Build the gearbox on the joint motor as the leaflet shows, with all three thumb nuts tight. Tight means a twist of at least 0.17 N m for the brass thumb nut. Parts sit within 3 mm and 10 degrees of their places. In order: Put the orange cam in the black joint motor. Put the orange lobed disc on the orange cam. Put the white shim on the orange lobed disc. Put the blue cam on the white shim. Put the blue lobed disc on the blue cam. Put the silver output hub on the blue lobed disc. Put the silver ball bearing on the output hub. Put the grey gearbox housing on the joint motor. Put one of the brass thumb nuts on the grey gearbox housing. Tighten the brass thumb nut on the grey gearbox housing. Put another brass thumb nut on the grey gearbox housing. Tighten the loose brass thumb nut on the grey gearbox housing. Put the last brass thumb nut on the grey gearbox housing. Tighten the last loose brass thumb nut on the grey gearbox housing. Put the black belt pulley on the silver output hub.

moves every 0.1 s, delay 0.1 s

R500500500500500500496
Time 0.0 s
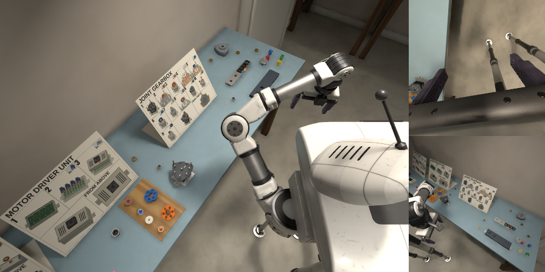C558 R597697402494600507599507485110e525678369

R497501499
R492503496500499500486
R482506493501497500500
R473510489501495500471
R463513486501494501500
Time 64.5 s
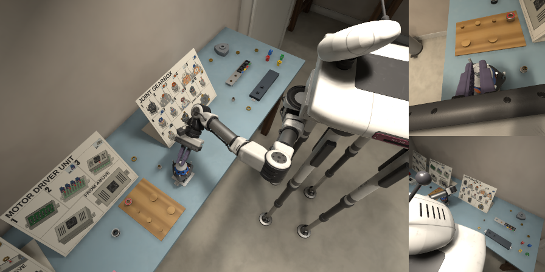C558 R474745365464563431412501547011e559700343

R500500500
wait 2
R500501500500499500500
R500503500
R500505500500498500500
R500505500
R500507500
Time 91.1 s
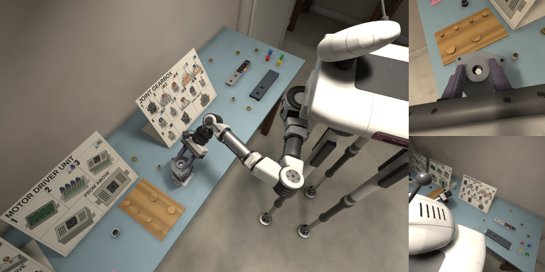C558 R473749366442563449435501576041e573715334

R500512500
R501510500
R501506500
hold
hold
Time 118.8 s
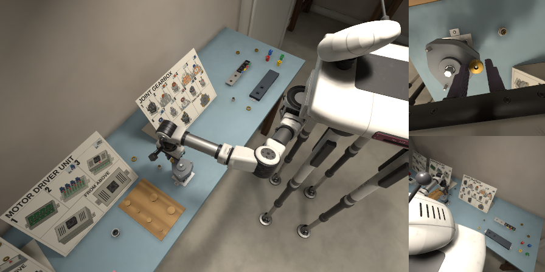C558 R465754374499600500405499533029e551699348

R500500500501441501500
R500500499501441501500
R500499500501445500500
R500500500501464500500
R500500501501485500500
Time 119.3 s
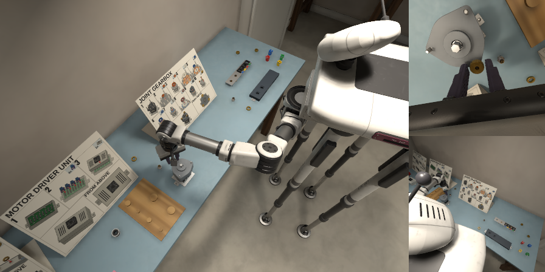C558 R465754374499600500421499439029e552694350

hold
R500500499500500500486
hold
R500500500
hold
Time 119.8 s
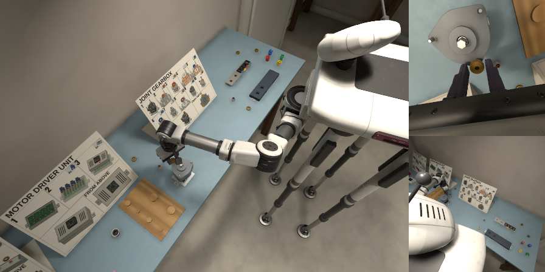C558 R465754374499600500425499434022e552694350

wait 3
R500500500500500500490
hold
hold
R500500501499523500500
R500500501499546500500
R500500501499559499500
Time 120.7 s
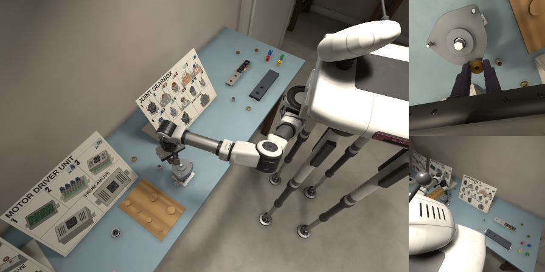C558 R465754374499600499413499450022e552694349

R500500500499560500500
R500500500499559500500
R500500501499559500500
R500500501499559500500e496514497
R500500501499559499500
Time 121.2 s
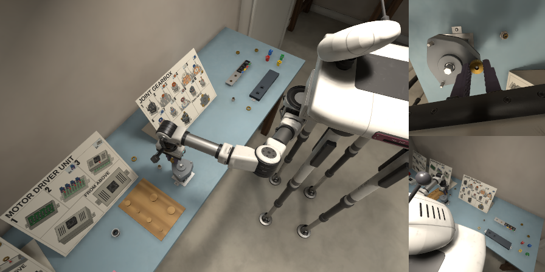C558 R465754374499600500419499558022e551701347

R500500501499559499500
R500500501499559500500
R500500501499559500500
R499500501499559500500
R499500501499560500500
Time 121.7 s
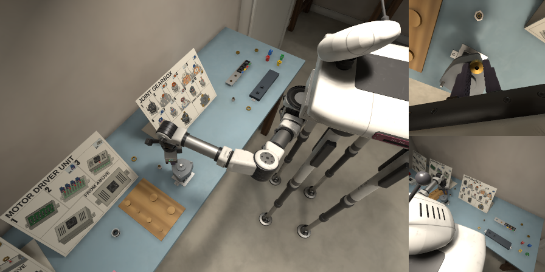C558 R465754374499600500498500600022e551705346

R499500501499560500500
R500500501499559500500
R500500501498559500500
R500499501498559501500
R500499501499559501500
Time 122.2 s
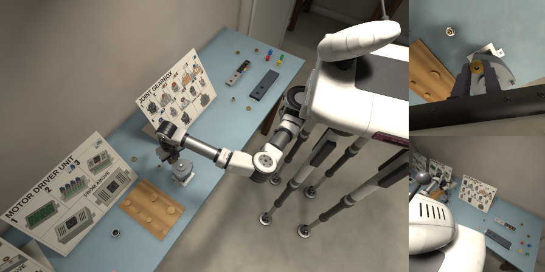C558 R465754374500600500590500543022e550709346

R500499501499559500500
R500499501499559500500
R500499501499560500500
R500499501499560500500
R500499501499559500500
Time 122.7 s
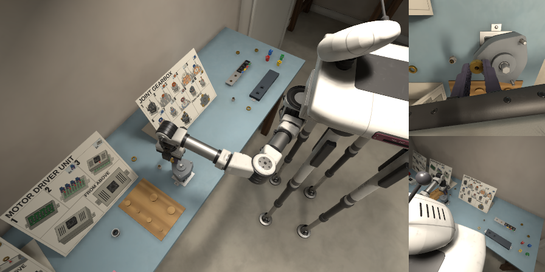C558 R465754374499600500582501443022e549712346

R500499501499559499500
R500499501499559499500
R500499501498555500514
R500499501499536500507
R500499501499515500500
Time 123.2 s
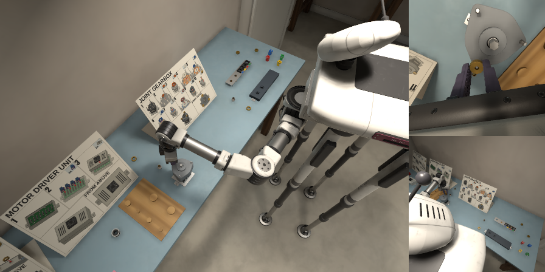C558 R465754374499600500509500400022e549714346

hold
R501500500500496500500
R500501500500477500500
R500500500501456500500e503486501
R500500500501444500500
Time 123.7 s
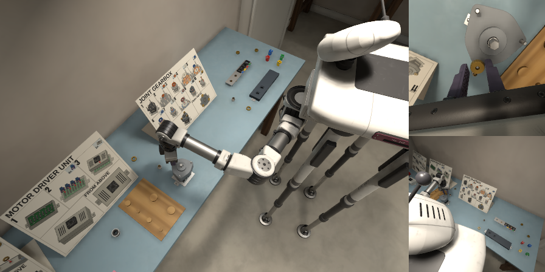C558 R465754374499600500532500405029e549712346

R500499499501441500500
R500500500501440500500
R500500500501440500500
R500500500501441501500
R500500499501441501500
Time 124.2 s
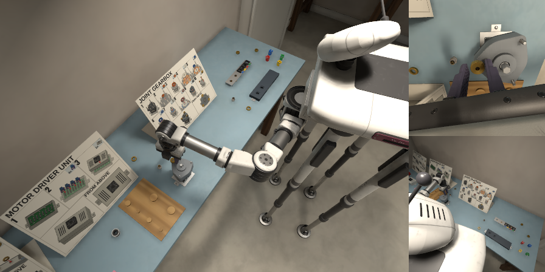C558 R465754374500600500595500470029e550708346

R500500500501441500500
R500500500501441500500
R500500500501441500500
R500500500501441501500
R500500500501441501500e502496500
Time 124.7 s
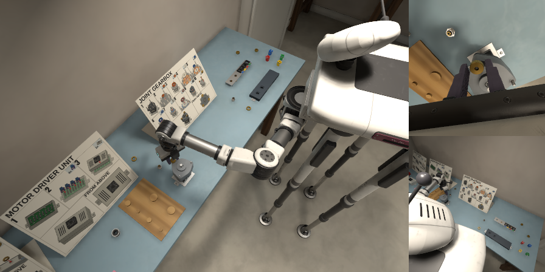C558 R465754374500600500574500567029e550704347

R500500500501441500500
R500500500502441500500
R500500500501441501500
R500500500501441501500
R500499500501441500500
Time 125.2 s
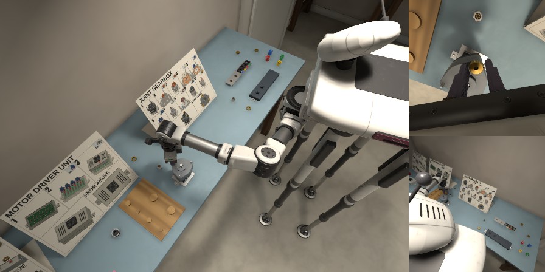C558 R465754374499600500470500595029e551699348

R500500500501441500500
R500500500501441500500e501493502
R500500500501441500500
R500500499501441500500e500505498
R500500500501441500500
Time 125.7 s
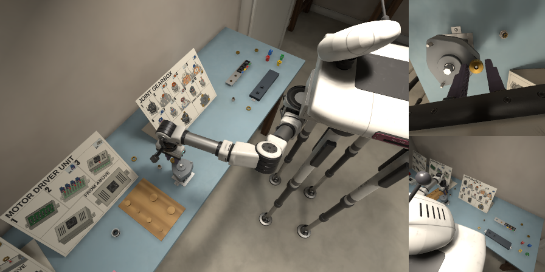C558 R465754374500600500403500522029e552696349

R500500500501441500500e501500500
R500499500501441500500
R500500500501445500500
R500500500500464500500
hold
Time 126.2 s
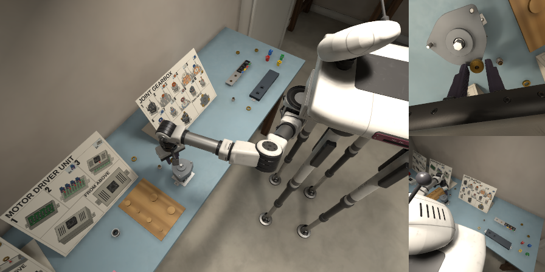C558 R465754374500600500423500436029e552693350

R500500501500498500500
R500500500500500500486
hold
hold
hold
hold
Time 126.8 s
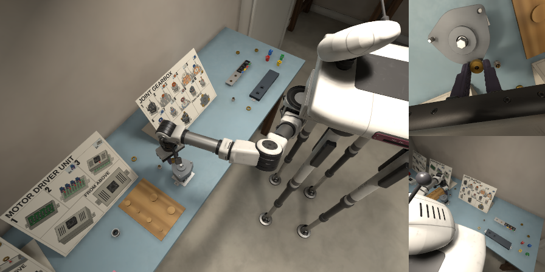C558 R465754374500600500425499434022e552693350

hold
hold
R500500500500500500490
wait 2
R500500500500523500500
R500500500500546500500
R500500500499558500500
R500500500499559500500
R500500500499559500500
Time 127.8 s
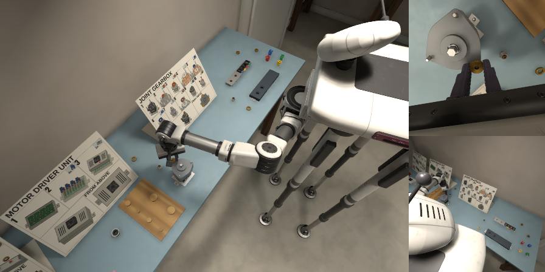C558 R465754374500600500401500489022e552697349

R500500500499559500500
R500500500499559500500
R500500500499559500500
R499500500499559500500
R499500500499559500500
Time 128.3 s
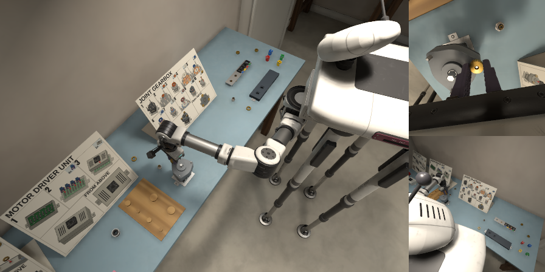C558 R465754374499600500432500574022e551701347

R499499501499559500500
R499499501499559500500
R499500501499560500500
R499500501499560500500
R499500501498559500500
